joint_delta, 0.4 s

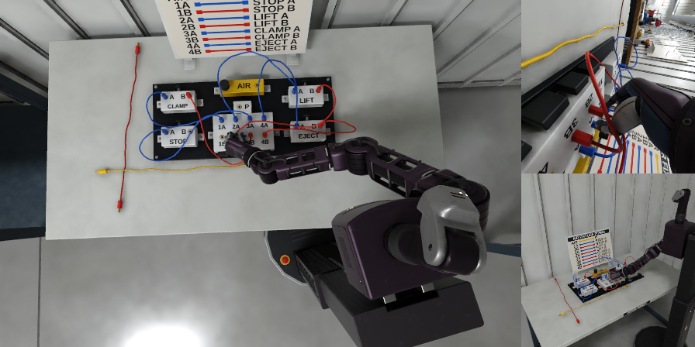R joints 36 -11 -92 68 -25 -55 17, 434 244 928, 78 -17 -61, 23 97 1, 15, tips 13 20 104, 12 58 105, 5 36 62, -8 34 55, -18 33 49. Torso joints 841. Base. Camera 168 228 2113, 11 -2 -99, -27 -96 -1

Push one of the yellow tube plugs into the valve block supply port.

R499506502550511460477498t500501500i500499500m500500500r500500500l500500500 B500500500
